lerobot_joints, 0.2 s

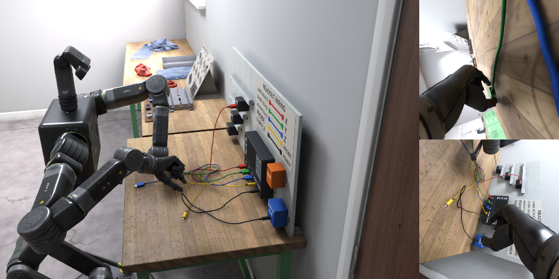R joints 139 103 -119 139 84 -54 -45, 379 -328 192, 67 -24 -71, 34 94 0, 19, tips 15 23 124, 15 71 125, 7 43 74, -10 40 66, -22 39 59. L joints 106 0 -133 108 109 -104 130, 269 163 11, -62 49 -61, -62 -79 0, 20, tips 14 -23 124, 15 -71 125, 6 -43 74, -10 -40 66, -21 -39 60. Torso joints 293. Base. Camera 305 -1442 908, 14 89 -44, 99 -17 -3
{"right_j1.pos": 138.8, "right_j2.pos": 103.2, "right_j3.pos": -118.7, "right_j4.pos": 138.6, "right_j5.pos": 84.3, "right_j6.pos": -53.9, "right_j7.pos": -45.0, "right_grip.pos": 20, "right_thumb_x.pos": 15.2, "right_thumb_y.pos": 23.3, "right_thumb_z.pos": 123.9, "right_index_x.pos": 15.0, "right_index_y.pos": 71.4, "right_index_z.pos": 125.5, "right_middle_x.pos": 6.5, "right_middle_y.pos": 43.3, "right_middle_z.pos": 73.9, "right_ring_x.pos": -9.9, "right_ring_y.pos": 40.2, "right_ring_z.pos": 65.8, "right_little_x.pos": -21.7, "right_little_y.pos": 39.2, "right_little_z.pos": 59.1, "left_j1.pos": 105.7, "left_j2.pos": -0.1, "left_j3.pos": -133.1, "left_j4.pos": 107.9, "left_j5.pos": 109.5, "left_j6.pos": -103.6, "left_j7.pos": 129.9, "left_grip.pos": 20, "left_thumb_x.pos": 14.3, "left_thumb_y.pos": -22.5, "left_thumb_z.pos": 124.2, "left_index_x.pos": 14.8, "left_index_y.pos": -70.9, "left_index_z.pos": 125.4, "left_middle_x.pos": 6.1, "left_middle_y.pos": -43.3, "left_middle_z.pos": 73.7, "left_ring_x.pos": -9.7, "left_ring_y.pos": -40.0, "left_ring_z.pos": 65.7, "left_little_x.pos": -21.5, "left_little_y.pos": -39.0, "left_little_z.pos": 59.8, "t1.pos": 293.4, "forward.pos": 0.0, "left.pos": 0.0, "turn_left.pos": 0.0}

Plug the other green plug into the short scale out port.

{"right_j1.pos": 138.8, "right_j2.pos": 103.2, "right_j3.pos": -118.7, "right_j4.pos": 138.6, "right_j5.pos": 84.3, "right_j6.pos": -53.9, "right_j7.pos": -45.0, "right_grip.pos": 21, "right_thumb_x.pos": 15.3, "right_thumb_y.pos": 23.3, "right_thumb_z.pos": 124.0, "right_index_x.pos": 15.0, "right_index_y.pos": 71.2, "right_index_z.pos": 125.4, "right_middle_x.pos": 6.5, "right_middle_y.pos": 43.4, "right_middle_z.pos": 73.6, "right_ring_x.pos": -9.9, "right_ring_y.pos": 40.2, "right_ring_z.pos": 65.8, "right_little_x.pos": -21.4, "right_little_y.pos": 38.9, "right_little_z.pos": 58.3, "left_j1.pos": 105.7, "left_j2.pos": 0.0, "left_j3.pos": -133.1, "left_j4.pos": 107.9, "left_j5.pos": 109.4, "left_j6.pos": -103.6, "left_j7.pos": 130.0, "left_grip.pos": 13, "left_thumb_x.pos": 15.2, "left_thumb_y.pos": -27.4, "left_thumb_z.pos": 124.2, "left_index_x.pos": 14.9, "left_index_y.pos": -66.1, "left_index_z.pos": 125.3, "left_middle_x.pos": 6.0, "left_middle_y.pos": -43.4, "left_middle_z.pos": 73.9, "left_ring_x.pos": -9.7, "left_ring_y.pos": -39.9, "left_ring_z.pos": 65.6, "left_little_x.pos": -21.3, "left_little_y.pos": -39.1, "left_little_z.pos": 59.8, "t1.pos": 293.4, "forward.pos": -0.1, "left.pos": 0.0, "turn_left.pos": 0.0}
